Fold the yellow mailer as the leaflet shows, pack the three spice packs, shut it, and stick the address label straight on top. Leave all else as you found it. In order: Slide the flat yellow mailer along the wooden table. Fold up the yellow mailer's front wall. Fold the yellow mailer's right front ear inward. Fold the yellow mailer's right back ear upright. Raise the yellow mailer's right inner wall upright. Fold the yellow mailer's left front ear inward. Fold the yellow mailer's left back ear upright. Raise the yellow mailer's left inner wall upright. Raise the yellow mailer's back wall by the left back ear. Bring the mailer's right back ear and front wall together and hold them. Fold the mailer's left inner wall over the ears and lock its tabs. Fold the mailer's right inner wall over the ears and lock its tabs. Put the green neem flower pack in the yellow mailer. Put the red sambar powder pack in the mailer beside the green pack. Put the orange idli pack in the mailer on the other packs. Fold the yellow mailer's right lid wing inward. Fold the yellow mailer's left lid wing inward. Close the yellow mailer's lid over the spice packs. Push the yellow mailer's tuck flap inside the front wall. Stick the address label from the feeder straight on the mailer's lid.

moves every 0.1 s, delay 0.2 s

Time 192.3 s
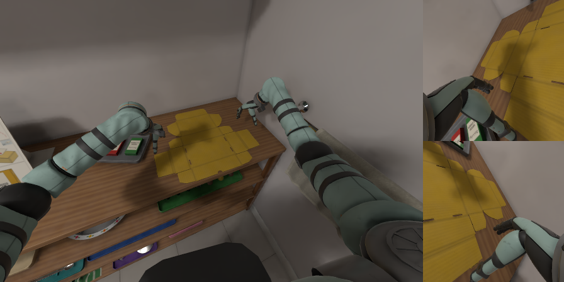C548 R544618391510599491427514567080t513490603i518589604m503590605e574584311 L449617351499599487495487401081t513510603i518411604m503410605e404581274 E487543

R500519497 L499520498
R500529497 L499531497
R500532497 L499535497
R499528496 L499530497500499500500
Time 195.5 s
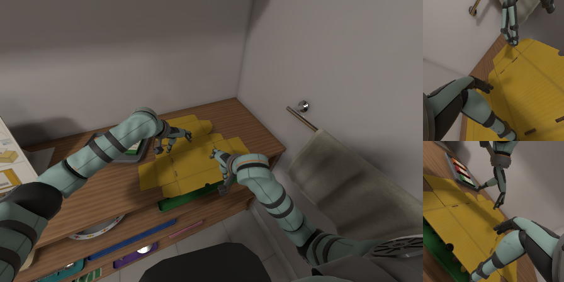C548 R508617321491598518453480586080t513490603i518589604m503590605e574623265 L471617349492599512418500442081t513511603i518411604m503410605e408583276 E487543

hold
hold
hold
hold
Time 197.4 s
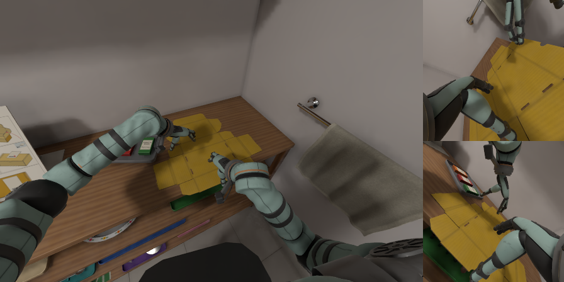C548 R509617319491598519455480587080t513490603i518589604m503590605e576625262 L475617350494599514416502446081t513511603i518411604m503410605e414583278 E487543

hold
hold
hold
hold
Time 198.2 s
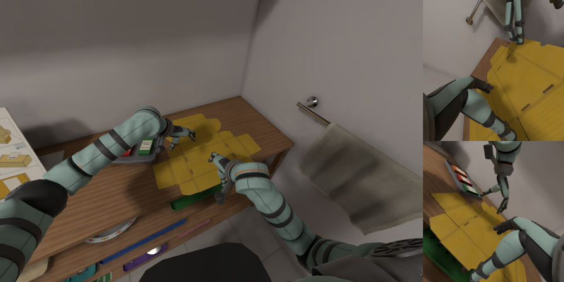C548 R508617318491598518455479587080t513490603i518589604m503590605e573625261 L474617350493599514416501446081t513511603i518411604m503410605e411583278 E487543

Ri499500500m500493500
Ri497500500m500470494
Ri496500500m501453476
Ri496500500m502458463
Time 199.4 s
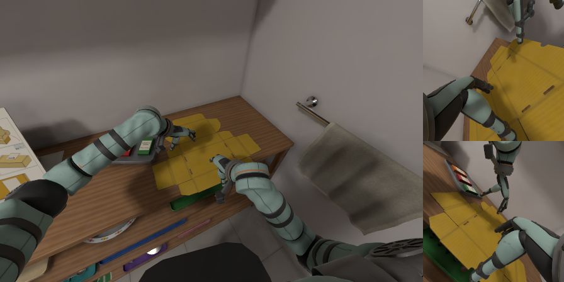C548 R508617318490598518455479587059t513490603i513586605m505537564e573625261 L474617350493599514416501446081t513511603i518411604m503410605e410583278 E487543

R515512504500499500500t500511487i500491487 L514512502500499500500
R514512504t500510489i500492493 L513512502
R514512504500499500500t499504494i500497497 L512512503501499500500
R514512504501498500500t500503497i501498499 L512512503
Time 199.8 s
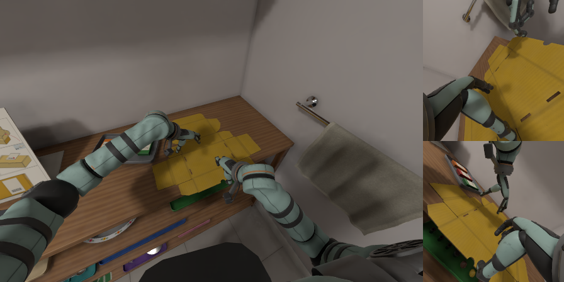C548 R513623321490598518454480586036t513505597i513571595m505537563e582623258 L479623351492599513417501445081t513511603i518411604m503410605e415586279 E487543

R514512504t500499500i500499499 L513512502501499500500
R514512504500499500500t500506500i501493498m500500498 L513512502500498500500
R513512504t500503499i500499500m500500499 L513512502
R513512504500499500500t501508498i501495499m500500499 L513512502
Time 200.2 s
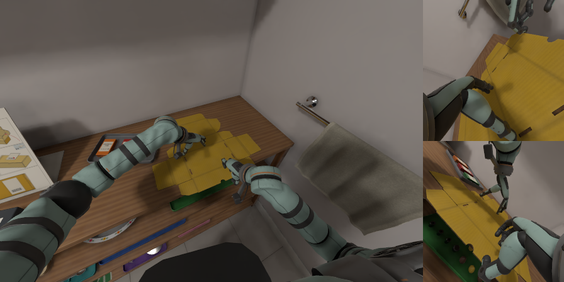C548 R520629323490598518452479585029t513510591i513566591m505537563e591620255 L485629353492599514417501444081t513511603i518411604m503410605e421588280 E487543

R512513504t500500499i499503501m500500501 L511511502501499500500
R506515504500499500500 L506509501
R500516504 L502508499
R497516504i500501500 L499507498
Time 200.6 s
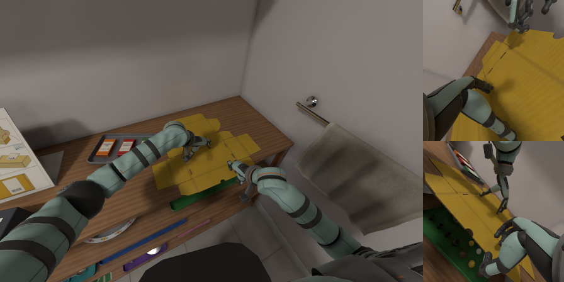C548 R526635325490598518451479585021t513516590i514562591m505537562e597617253 L490635355492599513418501442081t513511603i518411604m503410605e427590281 E487543

R496514504 L499506498
R495507508 L499506499
R494505511 L499506499499500500500m501501501
R493504514i499504504 Lm502501501
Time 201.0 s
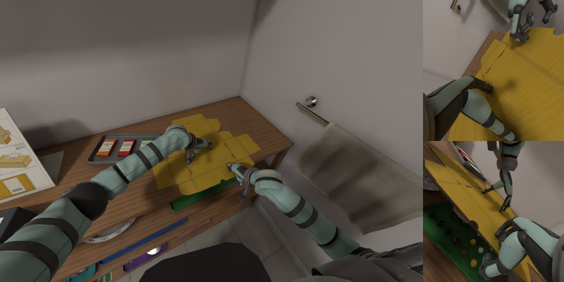C548 R525642328489598518450479584024t513513590i514564589m505537562e596618254 L491637355492599514419502442081t512511603i517410604m502410605e429591281 E487543

R493503513 L498506500t503499500
R495503508t501500501i498508506 Lm503501501
Rt501501500i498510506 Lt504499500
Ri498511507 Lt504499501i501501500m504501501
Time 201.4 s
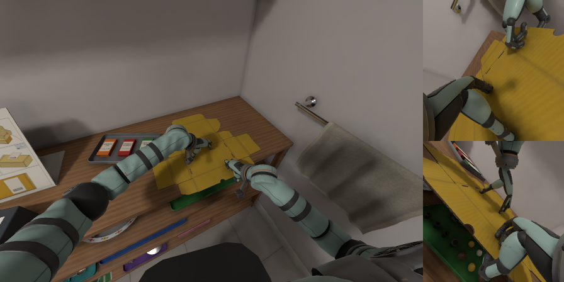C548 R523642333489598519450478584024t513512591i514560588m505537562e594618259 L491637356492599515419502442081t511511603i517410604m502410605e429591281 E487543

Rt500502499i498512507 Lt505499501m504502501
Ri498513507 Lt505498501
Ri497514506 Li501501501
Rt500503498i497515506 Lt505498501
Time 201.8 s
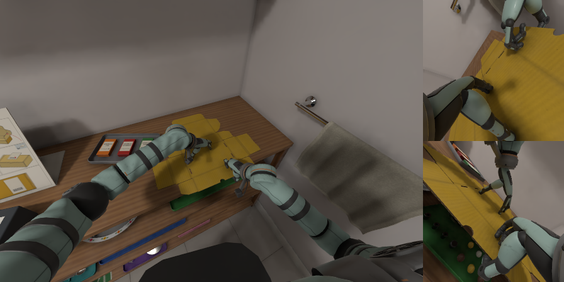C548 R522642334488597519450478584024t514512592i514561589m505537562e593618259 L491637356492599515419502442081t511511603i518411604m502410605e428591282 E487543

Ri497516506
R499501503 Lt506498501m504503502
R499495503t500503498i498512505
R498489504t499503499i499504502
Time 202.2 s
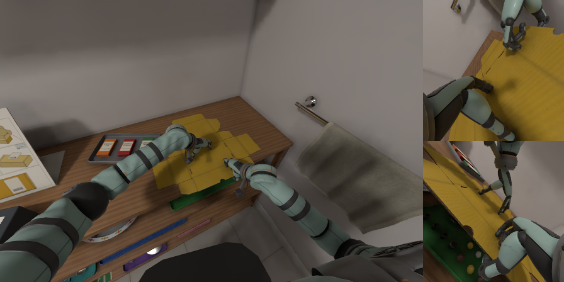C548 R522641334488597520450477584027t513513591i513568592m505537562e593618259 L491637356492599515419502442081t512511603i518411604m503409605e429591282 E487543

R498483504t500511497i503483495m500500498 Lm504503501
R498481504t501520495i505471489m500500497
R497481506t503525491i506470485 Li499501500m503502501
R495482508t501494501i499506501m500500502
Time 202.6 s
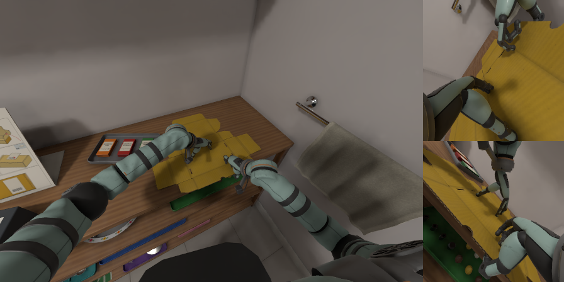C548 R522637334489598518450479584022t514516590i513566593m505537561e593618260 L491637356492599515419502442081t513512603i519411604m504410606e428591281 E487543

R493483511500500500500t500486502 Lt505496501i499500500m502502501
R492486513t499482503m500500502
R493487513t498490500 Lt506495501m502502500
R493489514t499496499
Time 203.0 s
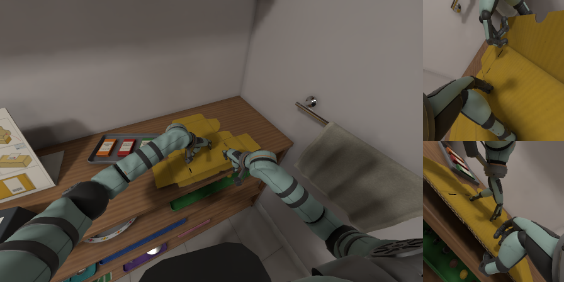C548 R520631338489598518450479584024t514513591i514562591m505537562e591617266 L491637356492599514419502442081t512512602i518411604m504411606e429590281 E487543

R492492515t499500499 Lt506494501i500500499m502502500
R492494516t500503498 Lt506494502
R492497516t500505498 Lt506494502
R492500516t500506498 Lt507493501i500501500
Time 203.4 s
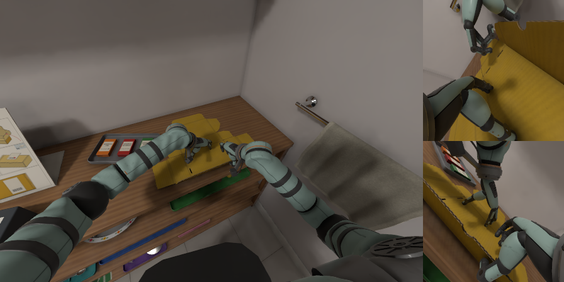C548 R517628344489598518450479584033t514506592i513566591m505537562e588616273 L491637356491599514419501442081t513511603i517411604m504409605e429590281 E487543

R492502515t500506498 Lt506492502i500503501
R492504514t500505497 Li500501502m502504502
R493507513t500504497 Lt507494501i500500501
R495509510t501503498 Lt505495501
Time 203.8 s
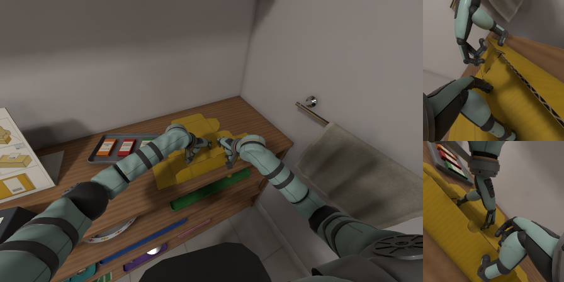C548 R514629351489598518450479584028t514511591i513566591m505537562e584615278 L491637356492599514419501442081t513511603i517412604m503409605e429591281 E487543

R497509506 Lt505496500
R499508503 Lm503506502
R499510502
R498510503 Lt507496501i501500500
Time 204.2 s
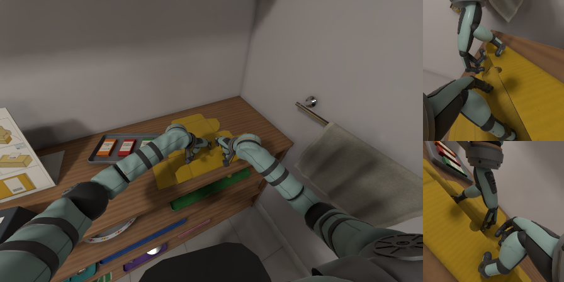C548 R513632355489598518450479584024t515515589i513566591m505537562e582615281 L490637356492599514419501442081t513510603i517411604m503408605e429591282 E487543

R498509503t501498500 Lm503507501
Rt502497500 Lt507496501m503508501
Lt507496501
R500504501t503496501
R501495498t503495501
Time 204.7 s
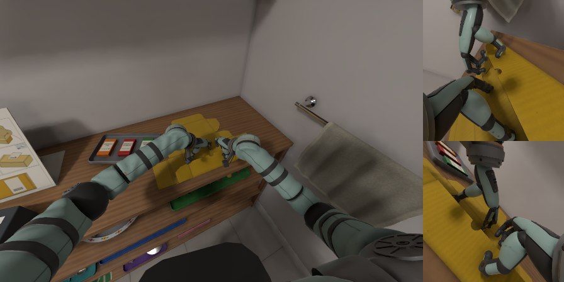C548 R512633355490598518450479584022t514516589i513566591m505537562e581615281 L490637356492599515419502442081t512510602i518411604m503409605e429591282 E487543

R503489493t503495501 Lt507496501m502508501
R506488486
R508491481
R509494479t501499500
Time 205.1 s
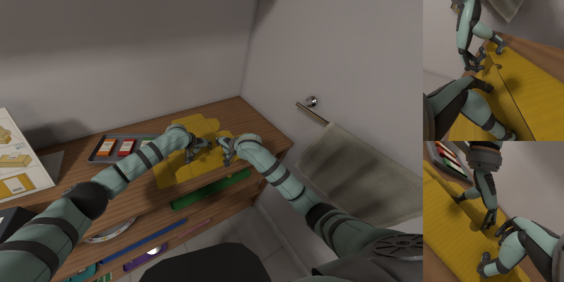C548 R514630353490598518450479584026t517512590i513566591m505537562e583615279 L491637356492599514419502442081t514511602i518411604m505410605e429591281 E487543

R510498479
R510503480 Lm500507502
R507504484t497502500 Lt505495501
Rt496502500 Li500499500
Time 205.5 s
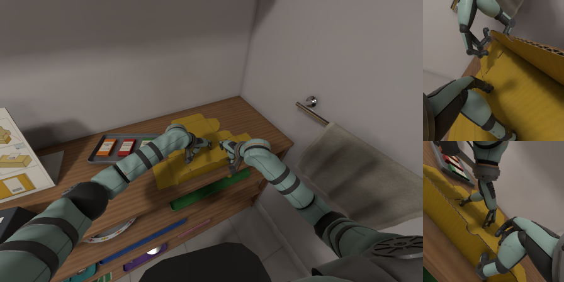C548 R518627344489598518450479584028t518511590i513566591m505537562e587616273 L491637356492599514418502442081t514511602i518411604m505410605e429591281 E487543

hold
Rt497501500 Li500499499
R500499500 Lm500508501
Lt505495500
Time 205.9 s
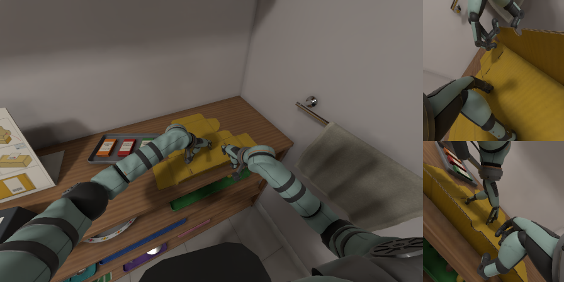C548 R519629340489598518450479584026t515513590i513566591m505537562e590617270 L491637356492599514418502442081t513511602i518411604m504410605e429591281 E487543

hold
R500500501 Lt504495501i500500501m500508502
hold
hold
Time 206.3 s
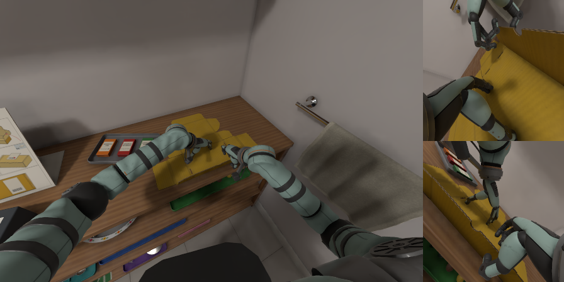C548 R519629340489598518450479584025t513513590i513566591m505537562e590617270 L491637355492599514418502442081t513511602i518410603m504410605e429591281 E487543

hold
Lt504494501
hold
hold
Lt504495501
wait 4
Li499501500m500509502
hold
hold
hold
Li501500500
hold
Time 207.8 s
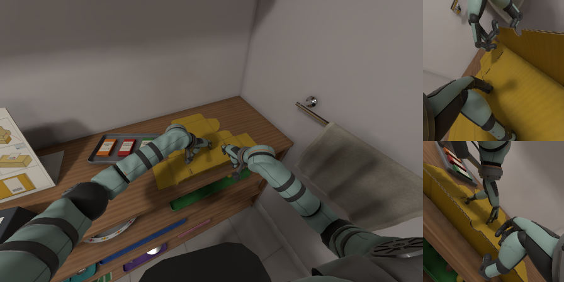C548 R519629340489598518450479584025t513513590i513566591m505537562e589617270 L491637356492599514418502442081t513511602i518411604m503410605e429591281 E487543

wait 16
R513502507499498500500
R527505515499496499500
R532506517499496499500 Lm501509501
R532506517499496500500
R532506517499495499500
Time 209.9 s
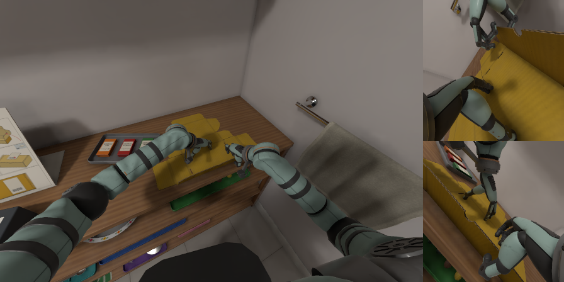C548 R525630344490598517448480583025t513513590i513566591m505537562e595614271 L491637356492599514418502442081t513510602i518411604m503410605e429591281 E487543

R528505517498494499500
R512500519499490500500
R496494521500486500500 Li500499500
R488491517500483499500
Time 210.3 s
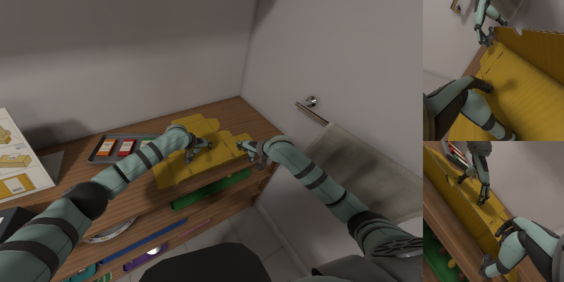C548 R539633351489598514441482579025t513513590i513566591m505537562e604606272 L491637356492599514418502442081t513511602i518411604m504410605e428591281 E487543

R485492511500482500500
R484493507500483500500
R482494504500483500500t500501500 Li500501500
R481494501500482500500 Lm500508502
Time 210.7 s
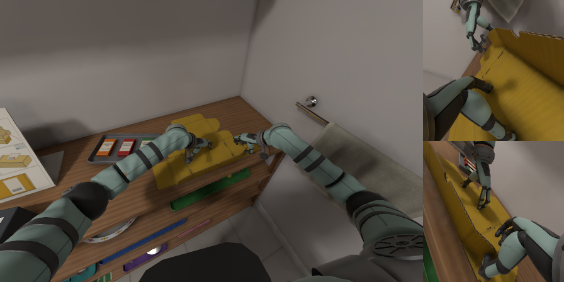C548 R535631358486598511423483562026t513513591i513566591m505537562e603599283 L491637355492599514418502442081t513511602i518410604m504410605e429591281 E487543

R481495499500482500500
R481496496500483500500
R481497493500483500500t501501499
R482498490500483500500
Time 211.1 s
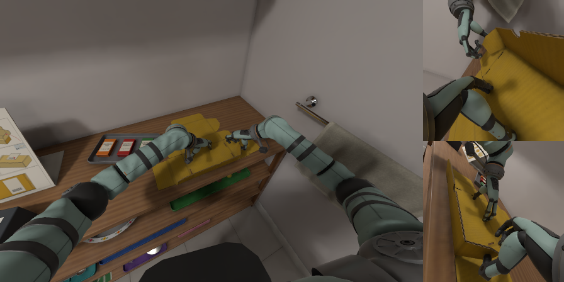C548 R527629359484598507410483539026t513513591i513566591m505537562e598597291 L491637355492599514418502442081t513511602i518411604m503411605e428591281 E487543

R483499488500483500500
R485500486499483500500
R487502484499482500500
R490502482500482500500
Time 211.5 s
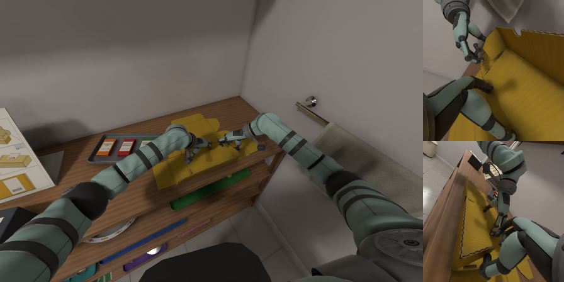C548 R520628355483598503403482514025t514513590i513566591m505537562e593596295 L491637355492599514418502442081t513511602i518411604m503411605e428591281 E487543

R493503481500483500500
R495503480499483500500
R498503481499484500500
R500502488500490500500
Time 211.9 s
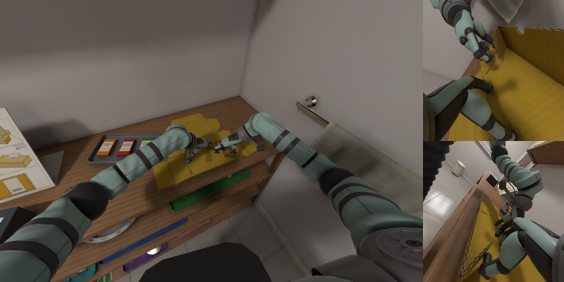C548 R515630347482598498402482487025t514513590i513566591m505537562e590596297 L491637355492599514418502442081t513511602i518411604m503411605e429591281 E487543

hold
Rt501500500 Lm501507502
R499499501
R499498506500504500500
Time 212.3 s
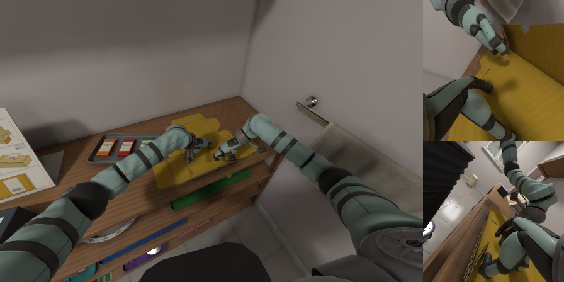C548 R515631341483598495406482472025t514514590i513566591m505537562e590596297 L491637355492599514418502442081t513510602i518411604m503411605e429591281 E487543

R500496511500507500500
R502495515500506500500
R504495518500504500500
R509496518t501500501
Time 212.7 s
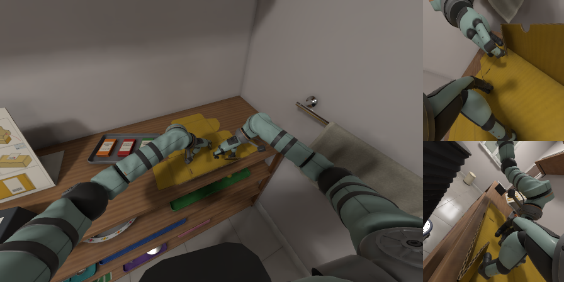C548 R515630344483598496404482477025t514514590i513566591m505537562e590596298 L491637355492599514418502442081t513510602i518411604m504410605e429591281 E487543

R514496517
R518497514t499500500
R518497512501501499500
R511493511504504497500
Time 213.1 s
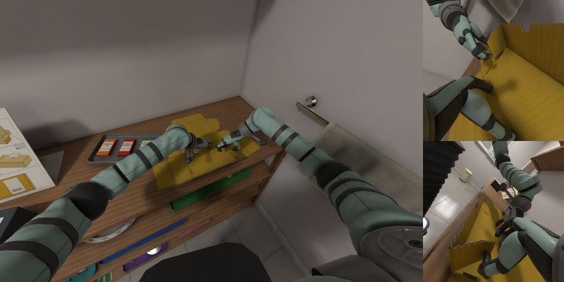C548 R519629352482598496404482480025t515513591i513566591m505537562e589593301 L491637355492599514418502442081t513510602i518411604m504410605e429591281 E487543

R504486514507507496500 Lm500507502
R500482522506507496500
R499481527504505497500
R499488518
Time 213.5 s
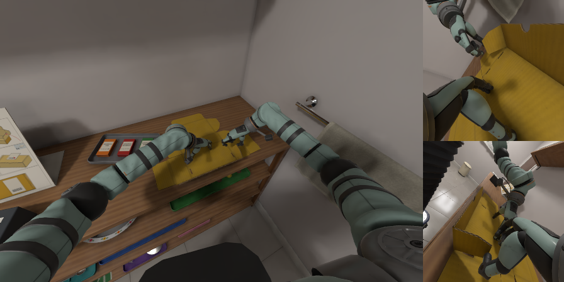C548 R524626358486599503402486485025t514514590i513566591m505537562e591590301 L491637355492599514418502442081t513510602i518411604m504410605e428591281 E487543

R499496506 Lm500507501
hold
hold
hold
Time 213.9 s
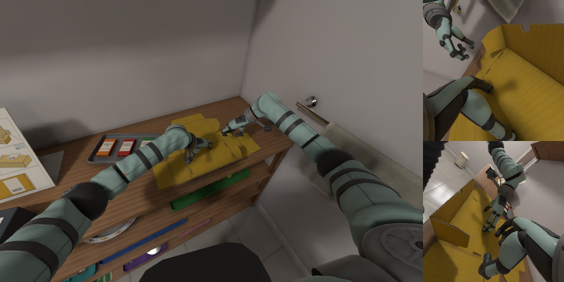C548 R524621365488599507401489489025t514514590i513566591m505537562e588586306 L491637355492599514418502442081t513510602i518411604m504410606e429591281 E487543

R499499500
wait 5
R500506521505501501500
R500513543510503502500
R499516550512504503500
